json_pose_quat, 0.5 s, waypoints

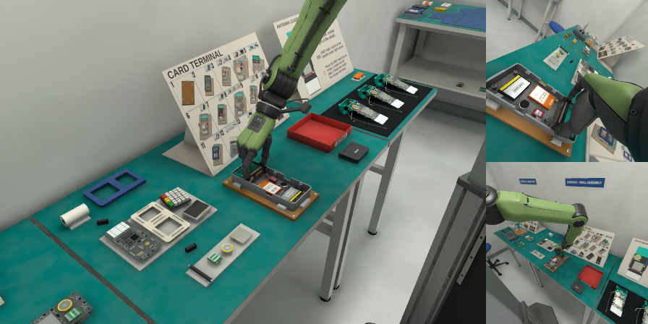R 226 -479 871, 2 -5 -100, 93 37 0, 41, tips 15 8 125, 15 83 125, 6 45 63, -10 43 56. Base. Camera 652 197 1443, -41 -71 -57, -87 50 0
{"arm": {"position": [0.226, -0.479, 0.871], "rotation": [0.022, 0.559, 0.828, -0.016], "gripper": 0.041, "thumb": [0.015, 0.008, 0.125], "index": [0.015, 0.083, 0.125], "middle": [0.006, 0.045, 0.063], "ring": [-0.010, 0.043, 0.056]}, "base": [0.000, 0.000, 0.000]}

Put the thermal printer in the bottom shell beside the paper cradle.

{"arm": {"position": [0.226, -0.477, 0.872], "rotation": [0.023, 0.560, 0.828, -0.017], "gripper": 0.026, "thumb": [0.015, 0.016, 0.124], "index": [0.016, 0.076, 0.125]}, "base": [0.000, 0.000, 0.001]}
